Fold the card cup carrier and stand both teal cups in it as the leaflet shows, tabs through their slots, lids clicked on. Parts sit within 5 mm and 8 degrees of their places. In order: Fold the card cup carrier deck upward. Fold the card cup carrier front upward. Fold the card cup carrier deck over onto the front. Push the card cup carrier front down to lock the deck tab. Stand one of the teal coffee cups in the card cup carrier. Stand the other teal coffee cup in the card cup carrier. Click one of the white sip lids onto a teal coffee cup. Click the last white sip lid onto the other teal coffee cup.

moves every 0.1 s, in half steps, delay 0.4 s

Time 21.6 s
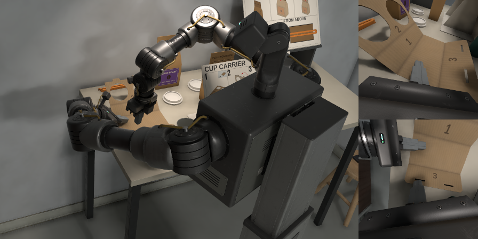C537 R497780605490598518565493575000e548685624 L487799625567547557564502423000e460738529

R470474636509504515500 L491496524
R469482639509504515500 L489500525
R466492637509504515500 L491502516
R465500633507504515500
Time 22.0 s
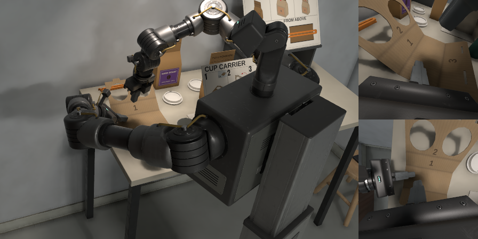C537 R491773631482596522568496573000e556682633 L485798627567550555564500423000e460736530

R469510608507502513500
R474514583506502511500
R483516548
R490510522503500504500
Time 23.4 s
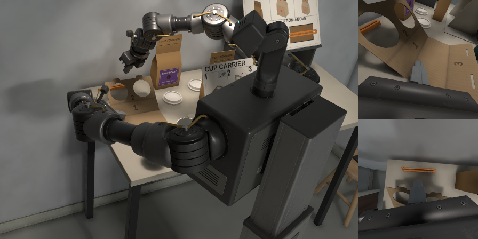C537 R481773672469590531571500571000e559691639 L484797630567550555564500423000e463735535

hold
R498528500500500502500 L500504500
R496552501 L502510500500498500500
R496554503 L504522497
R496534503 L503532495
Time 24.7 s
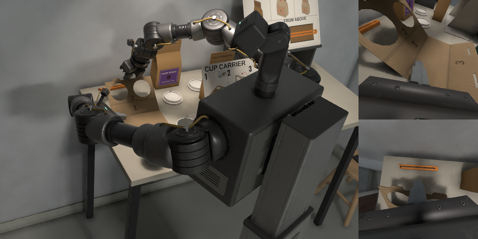C537 R481780669464586536570500571000e563694643 L484799630567548557564501424000e464737535

R543490400510498510500e471490475
R544518395e444494454
R540542402e428496437
R535550418e421486420
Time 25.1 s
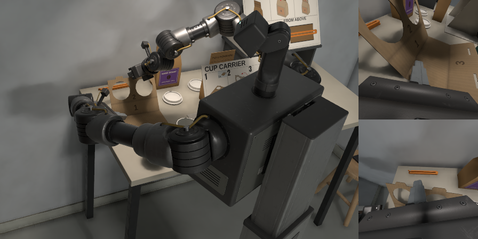C537 R488766657445561556571500570000e570689647 L485799630567548557564501424000e464737535

R533554440e426484417
R531552459e438490423
R525550473e447502429 L500522498
R518544476e458514443 L500516500
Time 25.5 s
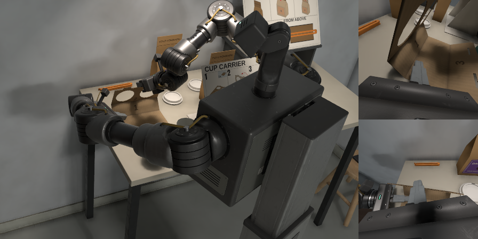C537 R497769636442558557570500571000e557687635 L485799630567548557564501424000e464737535

R511540482 L498512500
R507534484
R504526491 L500510498
R503516495
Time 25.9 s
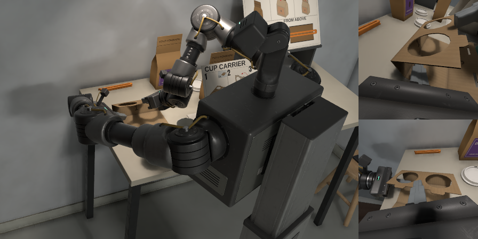C537 R503778627442558557570500571000e545687621 L484799630567548557564501424000e464737535

L493502497
R498504500 L484490493
L455476468
L429462441498500502500
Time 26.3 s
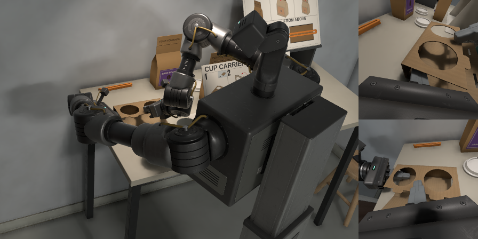C537 R504784624443559557570500571000e543692618 L484799630566549557565500424000e463736535

R502500498 L446434442487500517500
L489408464473502530514
L556428497477502527500
L604476518
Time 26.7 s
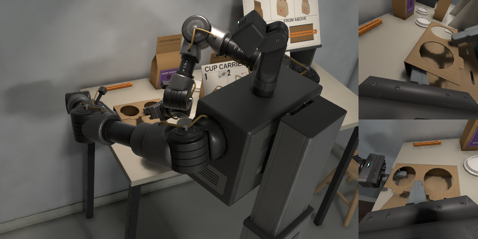C537 R504785624443559557570500571000e542693618 L478796626566550556565500424000e457732529

L596520524
L551538520500500500520
L521538514
L513524512500500500530
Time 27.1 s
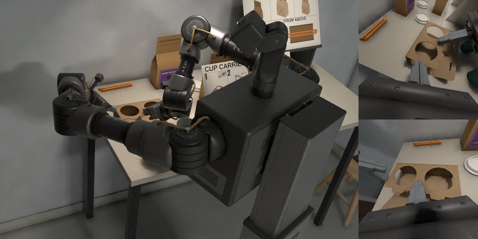C537 R504785624443559557570500571000e542693618 L480783620557566549565501424014e452720525

L512512508
L507506505
hold
R500498498
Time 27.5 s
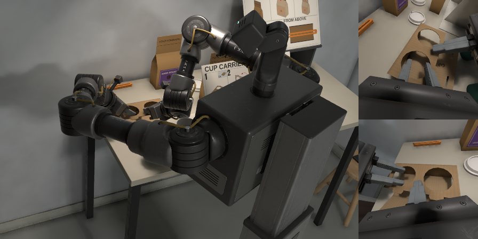C537 R504785624443559557570499571000e542693618 L491789624557567548565500424041e455725529

R504486491496504503500
R511474482491508506500e487470468
R516472476478524514500e486454460
R518476476464542523500e492456471
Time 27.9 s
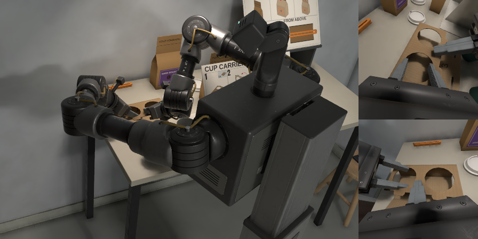C537 R504785624443559557570500571000e542693618 L492789625556567548565501424052e456725530

R518480478453552528500e502452479
R518484480451554528500e509454492
R518486478453554528500e511464502
R520488476453554528540e516474517
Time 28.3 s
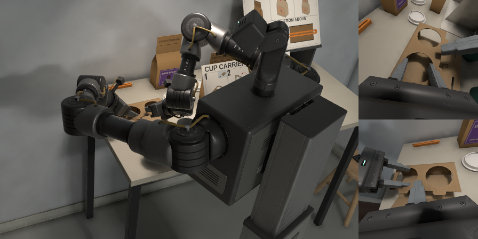C537 R507780620445561557578512562000e540685612 L492789625556567549565501424052e456725530

R522490475453554530540e516480521
R522494475451554530540e519486525
R521500473451554530540
R519506474453552530540
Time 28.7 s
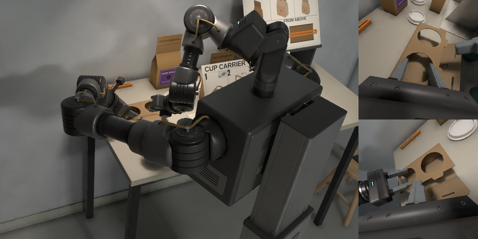C537 R510777616453569555588544520000e542678611 L492789625556567548565501424052e456725530

R514518477453552530540
R505528485453552530529
R498530492456548525500
R496524499465538521500 L500504500
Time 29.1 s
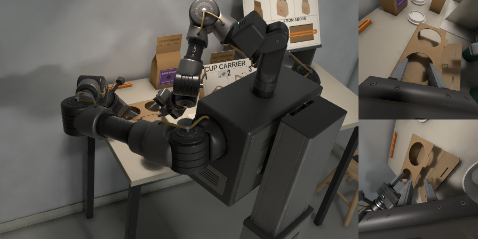C537 R515776610457577547574560470044e546676616 L492789625556567549565501424053e455725530

R495518503478524513500
R496516503489510506500
R496508503
hold
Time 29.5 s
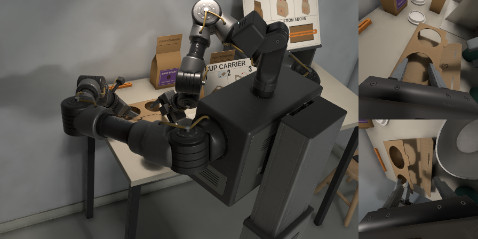C537 R515781607456581538544556430080e549682625 L492789625556567548565501424053e455725530

hold
hold
R496512501503496495500
R493524504504492491497e493516495
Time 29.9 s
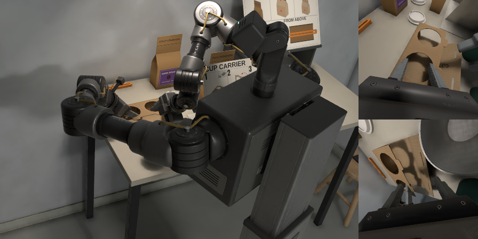C537 R515783608455582535536553423080e551684628 L492789625556567549565501424053e455725530

R489528506
R489520508
R495512505
hold
hold
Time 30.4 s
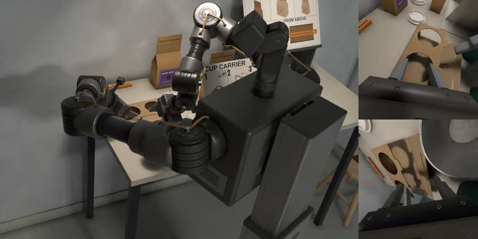C537 R514786608457583535540553425080e550687628 L492789625556567549565501424053e456725530

R500500500502500500482
hold
hold
hold
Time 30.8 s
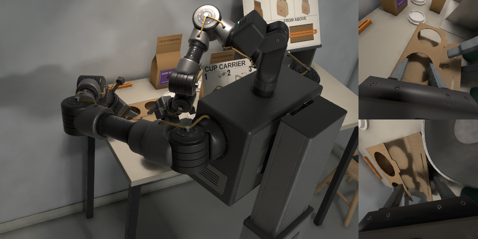C537 R513789609457583535541553425077e550688628 L492789625556567549565501424053e456725530

R500498500500500500478
hold
R500496500500500500465
R502496500
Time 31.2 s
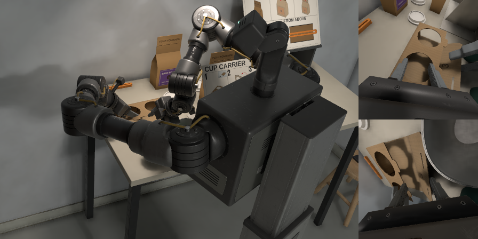C537 R513789609457583536541553426059e550688628 L492789625556567549565501424053e456725530

hold
hold
R500500500500500500490
hold
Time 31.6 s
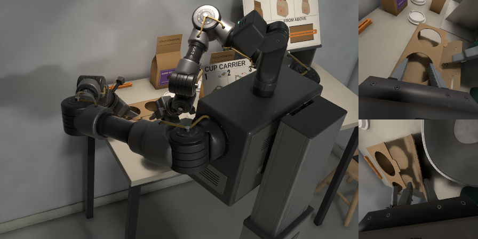C537 R513788609457583536541553426016e550688628 L492789625556567549565501424053e456725530

R500500500498500500500 L502504498
R498498502493500497500 L503504493500500500500
R497498505489500494500 L506504491502500500500
R495496507486500493500 L506504489502500502500
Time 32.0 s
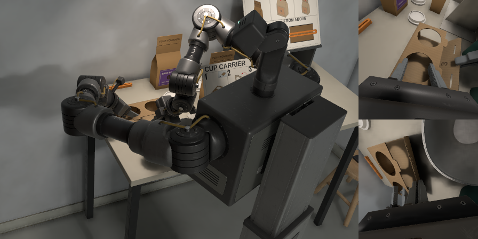C537 R513788609457583536541553426001e550687628 L492789625556567549565501424053e456725530

R494496509484500491500 L506504489502500502500
R492496512479500488500 L504504491
R491496516473500485500
R489496518468500484500
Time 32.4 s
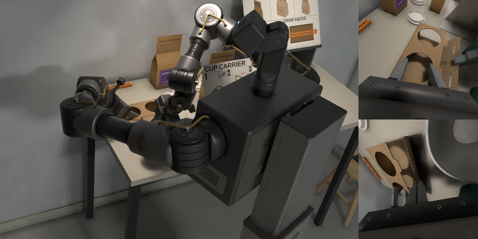C537 R513788609459586531543548423001e555687633 L492789624556567550565503424053e454726528

R489496518468500484500
R489496516471500485500
R491498514475502489500e519502515
Re512502510 L500504498502502500500
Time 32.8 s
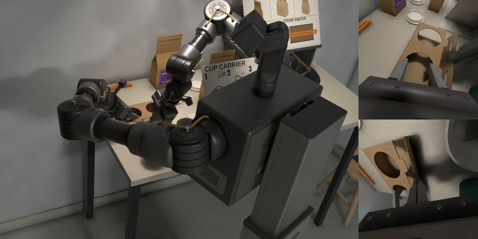C537 R511786612468593516547531417001e565687642 L493789623555567551565504424053e454726526

R497500505496500499500 L502506498504502501500e500516492
L502506498502502500500e502514491
L502502498497500496500
L502502500493500495500
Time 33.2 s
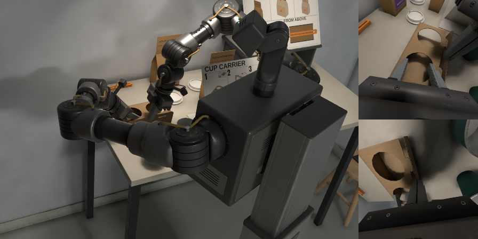C537 R510786615478598498548509413001e569687646 L493789623555567551565504424053e454726526

L502500500493500495500
L502500498493502493500
L502500498493502493500
R500504500 L502502498498500498500
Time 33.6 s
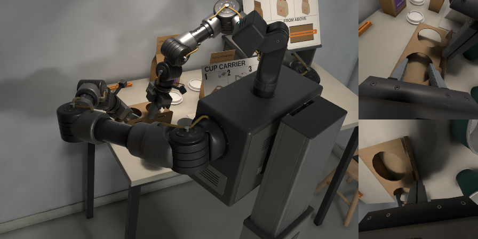C537 R510786615478598498549509413001e569688646 L493790623555566551565505424053e454727526

R500506500498500500500 L500504500502500502500
R497504505491500496500 L500504500
R494502509484500493500
R492500512482500491500
